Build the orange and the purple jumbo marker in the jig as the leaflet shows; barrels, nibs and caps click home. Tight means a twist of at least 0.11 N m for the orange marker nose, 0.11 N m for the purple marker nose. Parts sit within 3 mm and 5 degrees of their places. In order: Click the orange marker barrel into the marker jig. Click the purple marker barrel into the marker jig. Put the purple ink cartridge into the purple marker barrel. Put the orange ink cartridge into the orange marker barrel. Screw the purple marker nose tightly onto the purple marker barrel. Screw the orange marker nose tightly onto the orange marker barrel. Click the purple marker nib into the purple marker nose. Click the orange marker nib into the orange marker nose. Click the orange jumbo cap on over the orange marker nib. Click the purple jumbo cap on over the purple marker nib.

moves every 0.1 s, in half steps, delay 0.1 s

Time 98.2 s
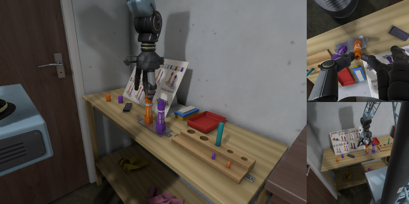C521 R496557424500600500477500597013t500480675i530599674m500517677r470605672e454400361

R500500500500598500500i500496501r500498501e469500528
R500498500500600500500
R502500501500600500500r500500499
R502500501500598500500r500499500
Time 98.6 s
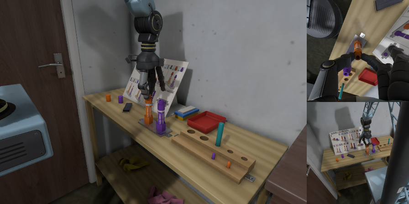C521 R496557425500600500547500588013t500480675i530595676m500517677r470601674e449400366

R500498500500598500500r500498501
R500500500500600500500r500495502
R500500500500600500500
R500498500500598500500
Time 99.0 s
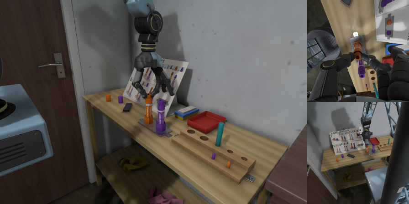C521 R496557424500600500594500535013t500480675i530594676m500517677r470598675e444400371

R500498500500592500500r500497501
R500500500500558500500
R501498498500522500500
R501498498
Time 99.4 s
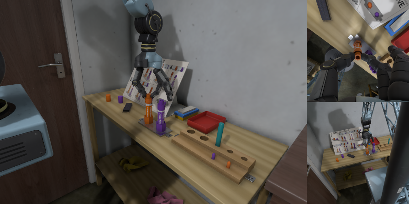C521 R496557425500600500598500482013t500480675i530594676m500517677r470595676e439401375

hold
Rt500518493m500474488
R500498500500494500500t500506498m500491497
R500498500500486500500t500499500m500500501
R500498500500476500500m500501500
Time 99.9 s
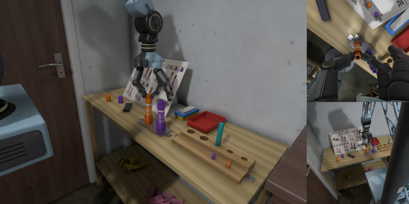C521 R496557424500600500599500484014t500480675i530594676m500517677r470595676e439401375

R500500500500464500500t500499500
R500500500499438502500m500500499
R500498500499414502500t500497499i500502499m500502499r500502499
R500496500500404500500t500495500i500511495m500505500r500511494
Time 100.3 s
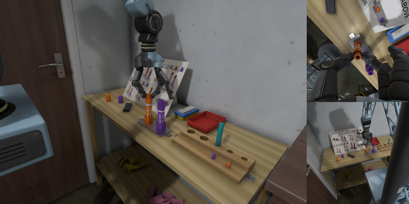C521 R496557425500600500599500512019t500478676i530594676m500520678r470595676e441400373

R500496500500402500500t500494500i500520489m500506500r500520489
R500498500500400500500t500497500m500504500r500520488
R501500498500400500500i500516489m500502500r500518488
R499500497500402500500i500512491r500512491
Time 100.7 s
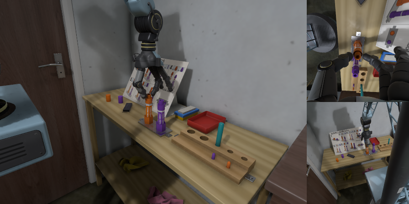C521 R496557425500600500567500574028t500473676i530610668m500525678r470611667e446400368

R499500497500402500500i500510493r500508493
R500500500500402500500i500507495r500504496
R500500500500402500500r500503498
R498500499500402500500
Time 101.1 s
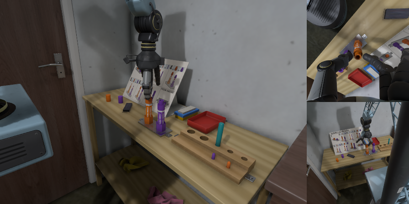C521 R496557424500600500502500600028t500473675i530624658m500525678r470623658e451400363

R498500499500402500500
R501500498500402500500
R501500498500402500500i500501499
R500500500498402499500
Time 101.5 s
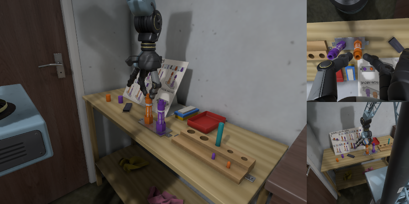C521 R496557424500600500435500576028t500473675i530624658m500525678r470625657e457400359

R500500500498402499500
R500500500499402502500i500502498
R501500498499402502500e526506480
R500500500500402500500
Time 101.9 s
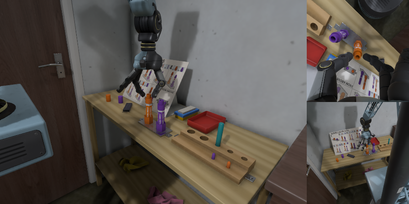C521 R496557424500600500401500515028t500473675i530623659m500525678r470625657e463401354

R499500502500402500500
R500500500500402500500
R503502499500400500500
R500500500500404500500
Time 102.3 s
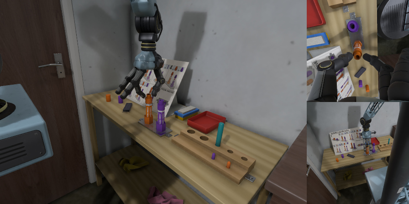C521 R496557424500600500416500446028t500473675i530623659m500525678r470625657e469403350

R500500500500440500500
R500500500500478500500
hold
hold
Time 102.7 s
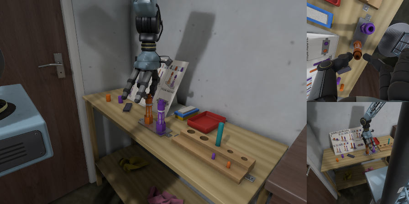C521 R497557424500600500449500414028t500473675i530623659m500525678r470625657e474405346

R501500498502506501500t500501500i500502498m500499500
R501500498502514501500t500504500m500496500
R500500500500522500500m500493500
R500500500500528500500m500496501
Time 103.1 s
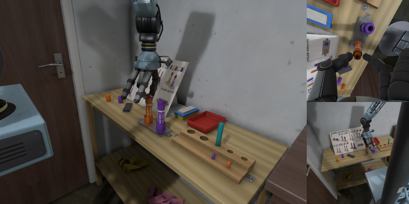C521 R497557424500600501445500417027t500474675i530622659m500524678r470625657e473405346

R500500500500540500500t500504500m500496500
R498500499500554500500m500496500
R498502499500572500500t500501501
R498502499500588500500t500507497i500501499m500487495r500497502
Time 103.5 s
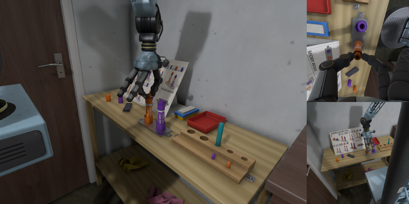C521 R496557424500600500423500436018t500478676i530622659m500519678r470625657e470403349

R498500499500598500500t500516493i500498502m500475488r500494505
R500500500500600500500t500524489i500494505m500466482r500493506
R499500502500600500500i500492507r500492506
R500498500500598500500t500523490i500491507m500467483r500492506
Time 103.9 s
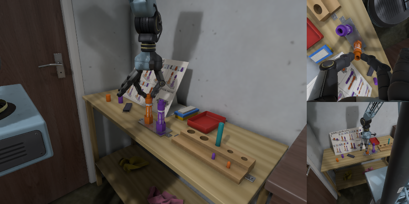C521 R496557424500600500400500498014t500479675i530619662m500516677r470620661e464402354

R498498499500598500500i500493505r500492506
R498498499500600500500i500495504r500492505
R500498500500600500500r500492505
R500498500500598500500r500492505
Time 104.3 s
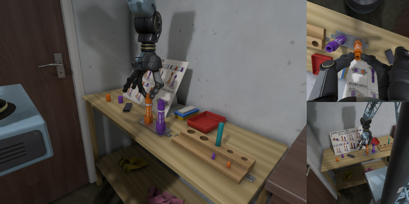C521 R496557424500600500424500565013t500480675i530610669m500516677r470611668e458400358

R500498500500598500500r500492505
R500498500500600500500r500492505
R500498500500600500500
R500498500500598500500
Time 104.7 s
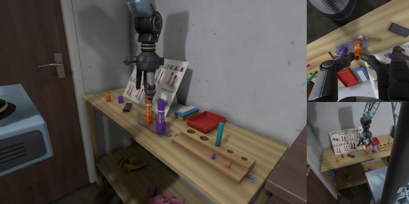C521 R496557424500600500486500599013t500480675i530606671m500516677r470601674e453400363

R500498500500598500500
R500500500500600500500
R500500500500600500500
R500498500500598500500
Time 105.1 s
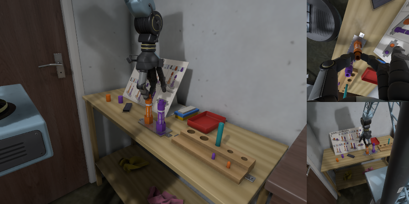C521 R496558425500600500555500584013t500480675i530606671m500516677r470598675e448400367

R500498500500598500500
R500500500500600500500
R500500500500600500500
R501498498500592500500e470504526
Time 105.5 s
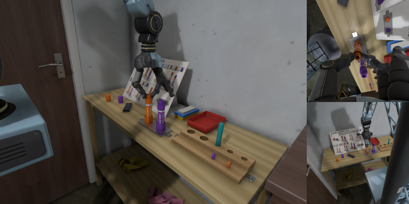C521 R496558425500600500597500526013t500480675i530606671m500517677r470598675e443400372

R500498500500558500500
R500498500500522500500
hold
hold
